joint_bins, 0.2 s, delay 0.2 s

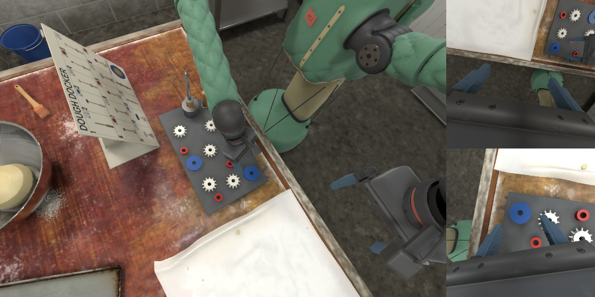R joints 104 0 -104 87 -56 52 -41, 653 377 97, -22 45 -87, 90 43 0, 72. L joints -2 116 17 102 119 -97 18, 605 604 379, 0 0 -100, 0 -100 0, 110. Torso joints 515. Camera 858 502 737, -22 -29 -93, -90 43 8

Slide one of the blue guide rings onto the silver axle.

125 125 128 127 127 126 127 167 128 128 128 128 128 128 128 255 128
